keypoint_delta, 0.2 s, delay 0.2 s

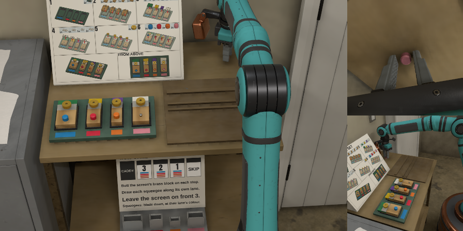R 174 1193 1555, 0 100 0, -33 0 -95, 27. Camera 1211, 0 69 73, 100 1 0

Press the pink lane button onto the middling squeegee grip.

R500503500499500500499500500
